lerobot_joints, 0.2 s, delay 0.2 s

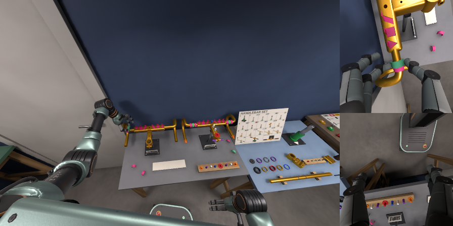R joints -40 14 128 12 -88 -85, 203 -270 944, -2 2 -100, -6 100 2, 126, tips 0 -75 146, 12 74 147, -12 74 147. L joints 30 23 65 41 -96 -11, 573 351 1033, 7 -34 -94, -99 4 -9, 39, tips 0 25 148, 12 -43 147, -12 -18 147. Torso joints 932. Base. Head 6 47. Camera 131 9 1693, 68 7 -73, 11 -99 0
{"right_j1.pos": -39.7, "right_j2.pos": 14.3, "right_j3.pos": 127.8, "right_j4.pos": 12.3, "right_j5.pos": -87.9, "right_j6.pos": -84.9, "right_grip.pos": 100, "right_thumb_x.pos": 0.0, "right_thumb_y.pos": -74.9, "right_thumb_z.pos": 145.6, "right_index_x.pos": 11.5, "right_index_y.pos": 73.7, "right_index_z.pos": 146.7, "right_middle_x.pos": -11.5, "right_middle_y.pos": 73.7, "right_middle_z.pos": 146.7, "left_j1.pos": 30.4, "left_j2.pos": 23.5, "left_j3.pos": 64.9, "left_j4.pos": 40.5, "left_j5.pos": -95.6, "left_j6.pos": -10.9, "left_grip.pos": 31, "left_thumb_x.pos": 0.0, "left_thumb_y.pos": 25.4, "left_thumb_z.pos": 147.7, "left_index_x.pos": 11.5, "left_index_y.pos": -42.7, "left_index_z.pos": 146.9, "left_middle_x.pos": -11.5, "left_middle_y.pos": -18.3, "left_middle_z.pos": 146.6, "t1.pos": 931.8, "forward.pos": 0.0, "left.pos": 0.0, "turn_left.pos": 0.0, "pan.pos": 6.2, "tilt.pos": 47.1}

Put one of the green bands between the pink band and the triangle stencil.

{"right_j1.pos": -39.7, "right_j2.pos": 14.3, "right_j3.pos": 127.8, "right_j4.pos": 12.3, "right_j5.pos": -88.0, "right_j6.pos": -84.9, "right_grip.pos": 100, "right_thumb_x.pos": 0.0, "right_thumb_y.pos": -74.9, "right_thumb_z.pos": 145.6, "right_index_x.pos": 11.5, "right_index_y.pos": 73.6, "right_index_z.pos": 146.8, "right_middle_x.pos": -11.5, "right_middle_y.pos": 73.6, "right_middle_z.pos": 146.8, "left_j1.pos": 29.5, "left_j2.pos": 23.4, "left_j3.pos": 64.9, "left_j4.pos": 40.4, "left_j5.pos": -93.7, "left_j6.pos": -14.9, "left_grip.pos": 19, "left_thumb_x.pos": 0.0, "left_thumb_y.pos": 23.4, "left_thumb_z.pos": 147.2, "left_index_x.pos": 11.5, "left_index_y.pos": -42.1, "left_index_z.pos": 146.9, "left_middle_x.pos": -11.5, "left_middle_y.pos": -14.9, "left_middle_z.pos": 145.7, "t1.pos": 931.8, "forward.pos": 0.0, "left.pos": 0.0, "turn_left.pos": 0.0, "pan.pos": 6.2, "tilt.pos": 47.1}
